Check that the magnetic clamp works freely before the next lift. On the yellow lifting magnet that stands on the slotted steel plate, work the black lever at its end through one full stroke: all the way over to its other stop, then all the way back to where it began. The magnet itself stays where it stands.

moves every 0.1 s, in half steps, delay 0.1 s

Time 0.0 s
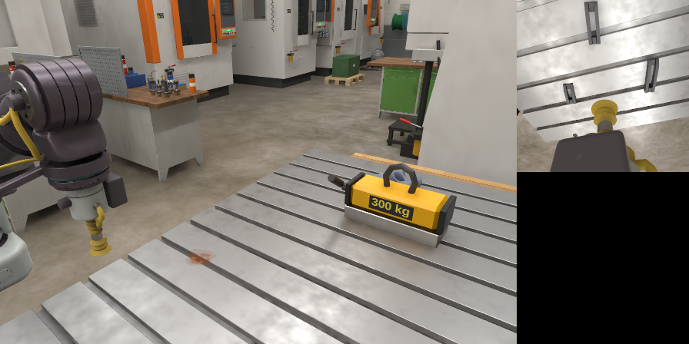C524 R448565341501600499578499437040e429527355

hold
R504500511498500499500
R509502527497500496500
R518506554495500493500
R529510581492500489500
R534512599489500486500
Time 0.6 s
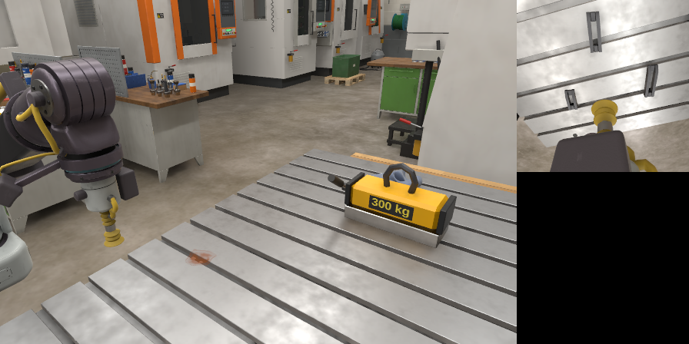C524 R451565349504600496578494437040e430528361

R537514607487500485500
R537514605489500486500
R540516604489500486500
R540516604489502486500
R539516606489502486500
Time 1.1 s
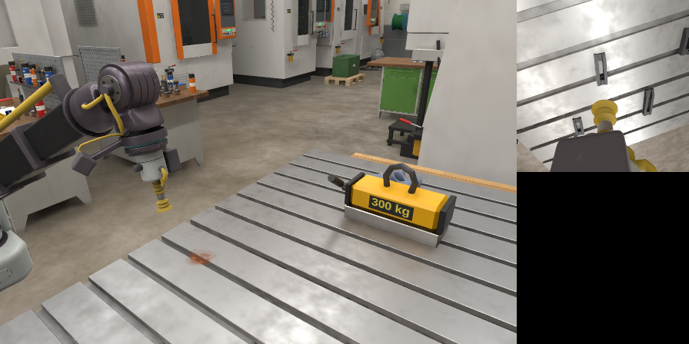C524 R461569376517598486576478439040e432533389

R539514606489500486500
R540514604489500486500
R540516604489500486500
R543518603489500486500
R544518602487500485500
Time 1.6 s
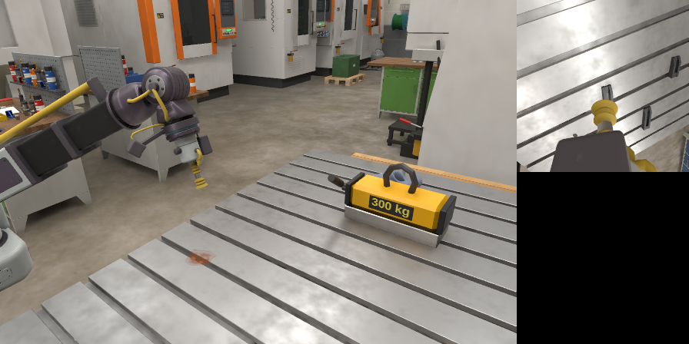C524 R470573400527593477572464441040e435538416

R545518604487500485500
R545518604489500486500
R546518603489500486500
R548520602490500484500
R548520602490500484500
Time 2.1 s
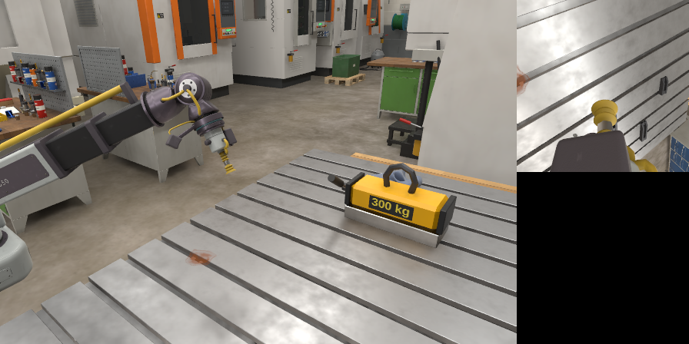C524 R483578429540585466566448446040e440545443

R549522600489500486500
R550524598489500486500
R553524597489500486500
R554526595487500485500
R556528594487500485500
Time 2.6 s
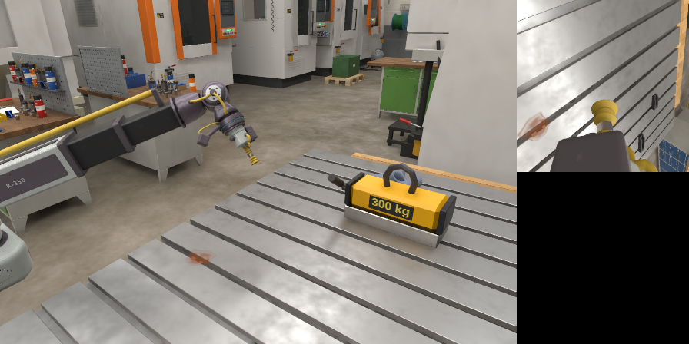C524 R496584455550576458558435451040e448554469

R560530592489500486500
R563532589489500486500
R566534584489500486500
R572540575489500486500
R578544567489500486500
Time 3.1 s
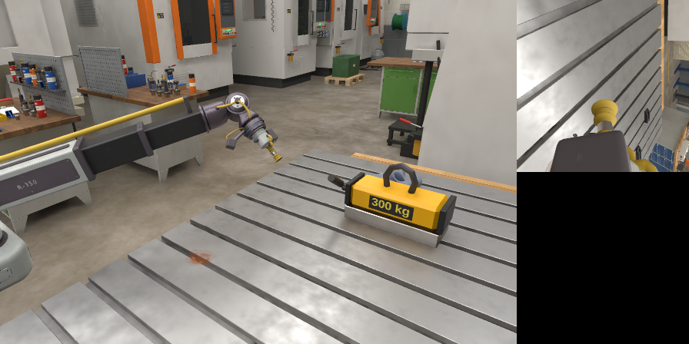C524 R512592478559564450549423459040e459565492

R584550546489500486500
R587556523488500488500
R574550499490500488500
R552536485493498492500
R525518485496498494500
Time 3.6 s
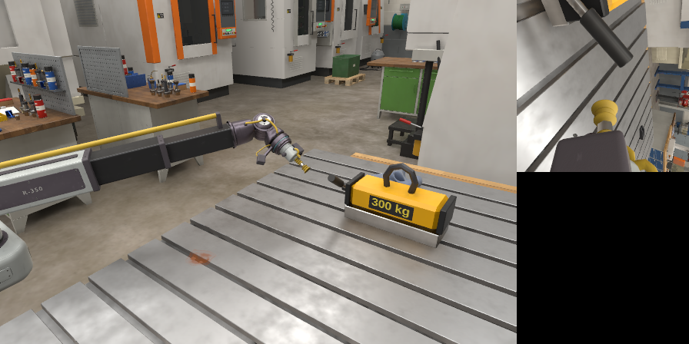C524 R533605485565552444540414467040e477581504

R511506492
R503502499
hold
hold
R510514498
R523526494
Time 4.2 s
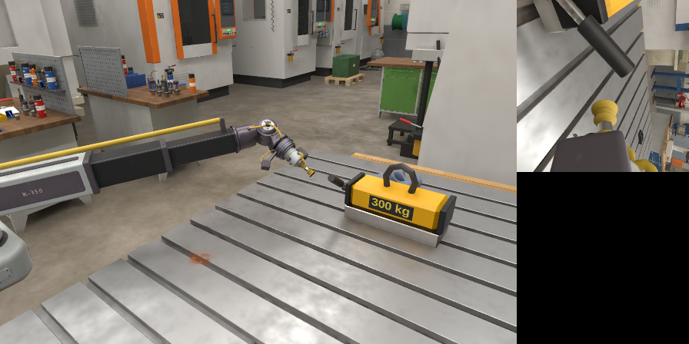C524 R535606483566550444538413468040e479585502

R536534486
R539534479
R541532471
R543526467
R539512475
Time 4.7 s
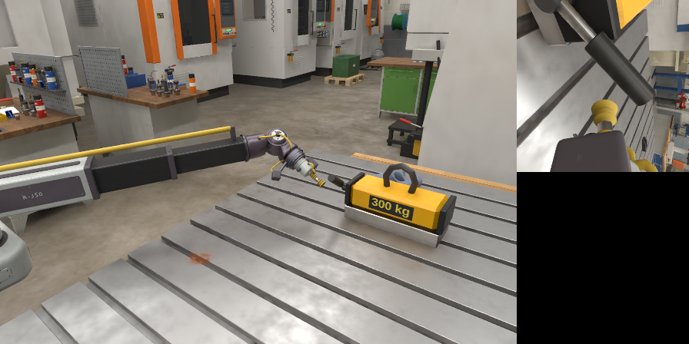C524 R542613480566550444538413468040e487591499

R534500485
R526488497
R522476506
R521464517
R527450527
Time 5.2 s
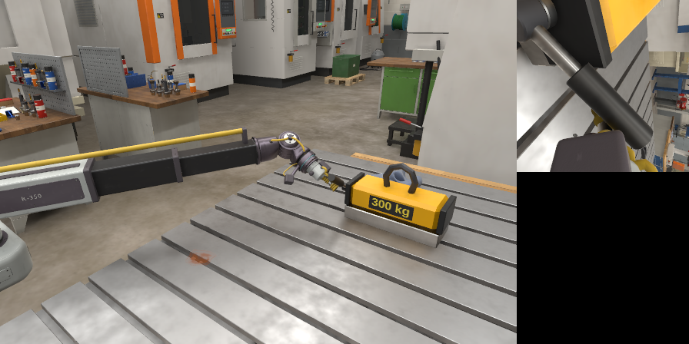C524 R551614476566550444538413468040e495591496

R536448536
R545454540
R549460546
R553468551
R554482553
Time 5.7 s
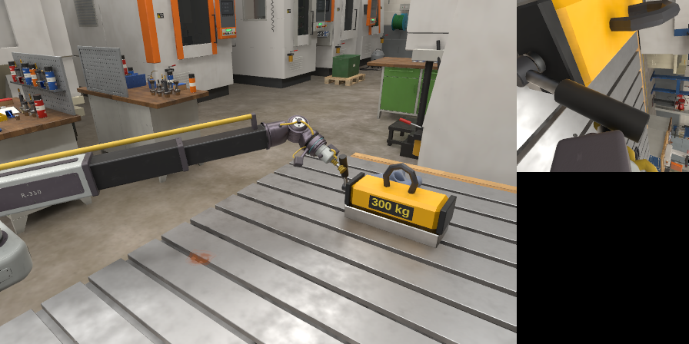C524 R559604484566550444538413468040e503582504

R555494556
R554508558
R554518558
R549530555
R541536553
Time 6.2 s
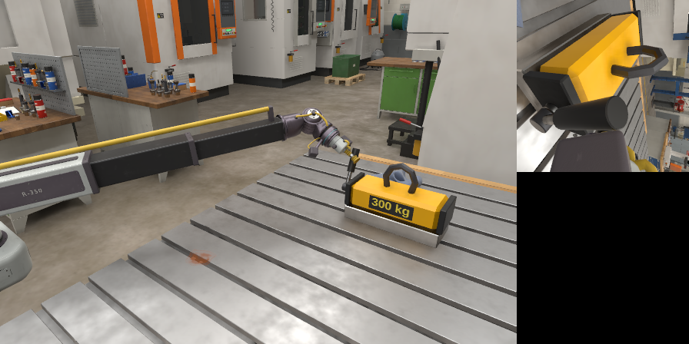C524 R571603496566550444538413468040e516581516

R530536544
R520530532
R514522522
R511520519
hold
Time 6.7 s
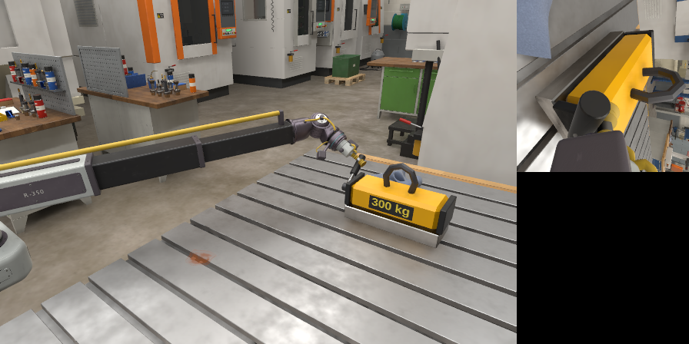C524 R578609504566550444538413468040e523587523

hold
hold
R503498508
R497482501
R483468507
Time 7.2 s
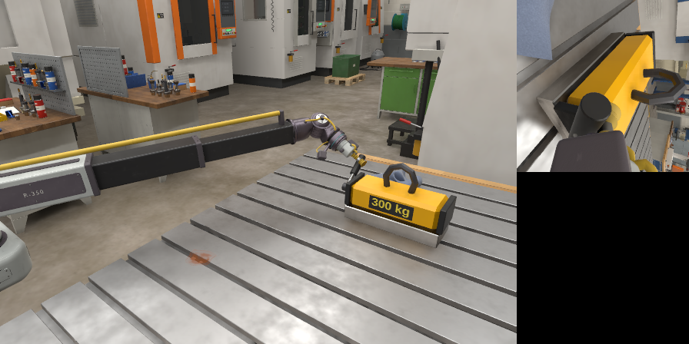C524 R578608504567550445538414467040e523587523

R468464515
R462476532
R468498542
R482524545
R496540540
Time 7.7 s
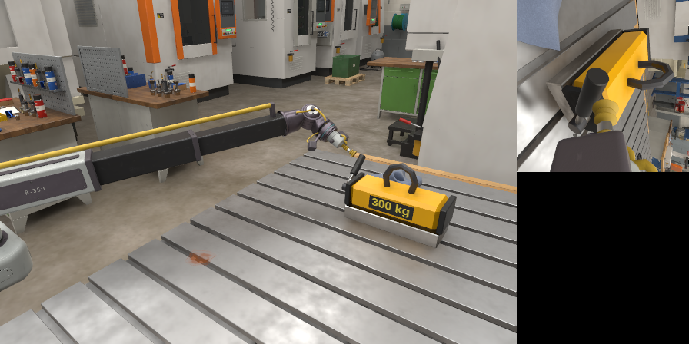C524 R571604511566550445538413468040e516581529

R514550527
R526552511
R535544488
R536528473
R526508470
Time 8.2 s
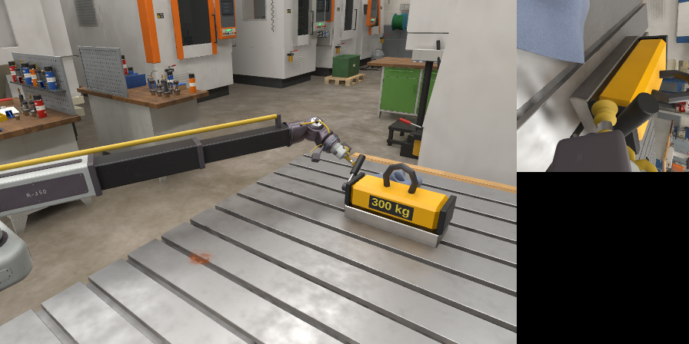C524 R576616514566550444538413468040e520592532

R513492473
R501478476
R493466474
R481454466
R471440455
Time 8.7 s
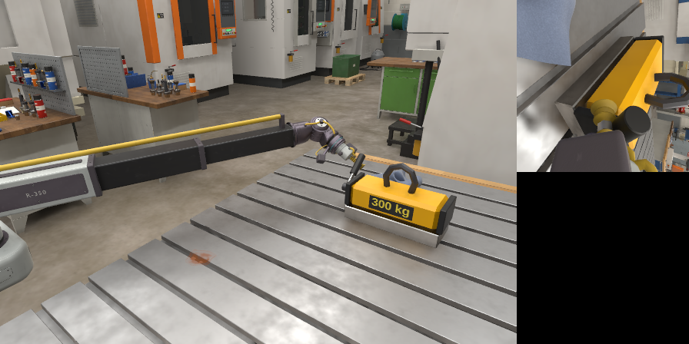C524 R578613508566550444538413468040e523590527

R464446442
R461454434
R457466430
R454476426
R453492428
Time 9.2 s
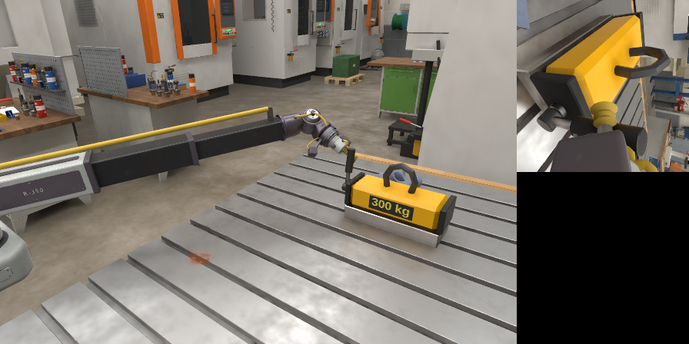C524 R569602496566550444538413468040e514581516

R452506430
R453520432
R455530442
R464532456
R472530466
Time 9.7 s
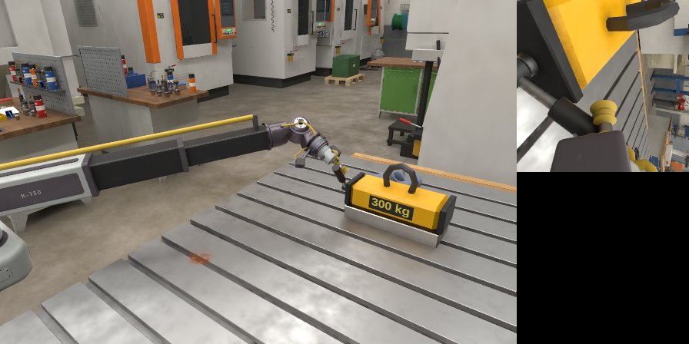C524 R558606480566550444538413468040e503583501

R481524475
R485518481
R489512490
R491510491
hold
R492508494
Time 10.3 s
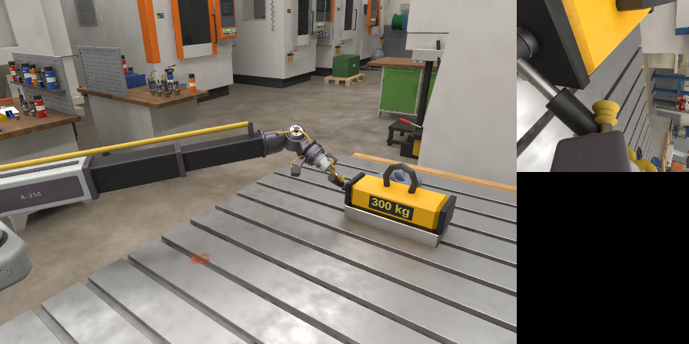C524 R555609477567550444538413468040e499587497

hold
R495498497
R500480504
R493462519
R473448538
R452446552
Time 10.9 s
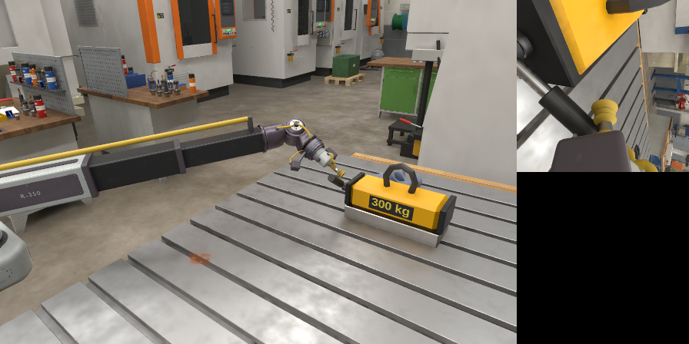C524 R555604479566550444538413467040e499584499

R440448555
R435450555
R435454551
R444460546
R456470536
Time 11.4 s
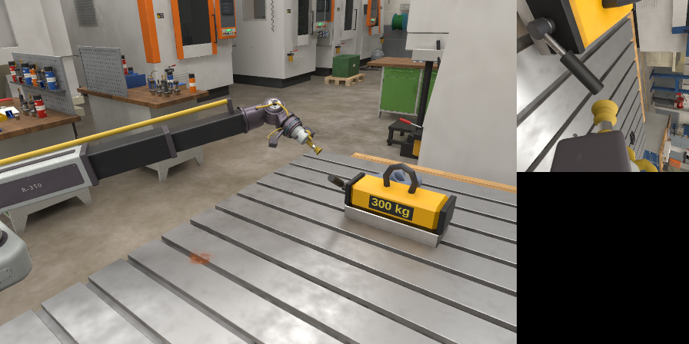C524 R539591493566550444538413468040e485572510

R472482524
R488490510
hold
R500500500
hold
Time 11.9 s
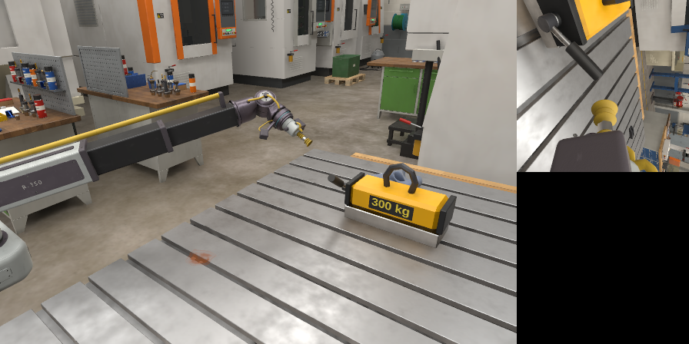C524 R534588497566550444538413468040e479568515

hold
hold
hold
hold
hold
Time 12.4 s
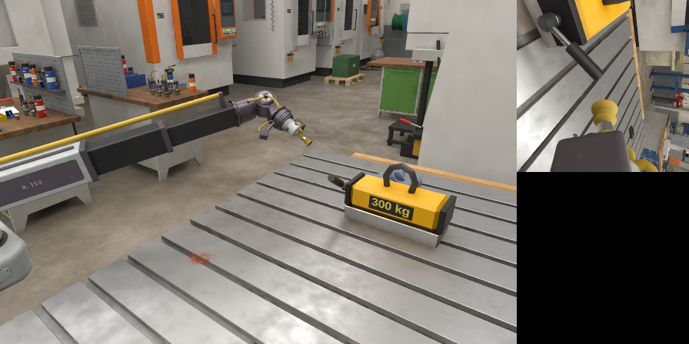C524 R534588497566550444538413468040e479568515

hold
hold
hold
hold
hold
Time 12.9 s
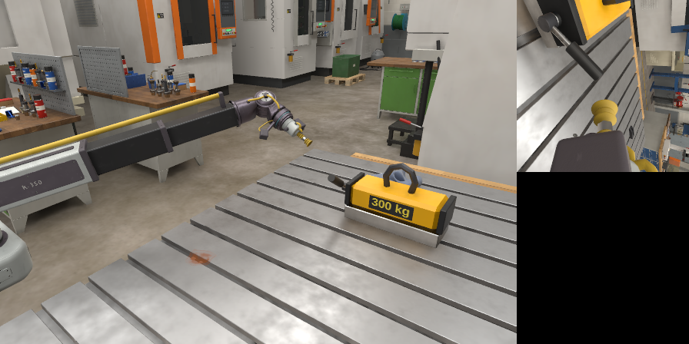C524 R534588497566550444538413468040e479568515

done
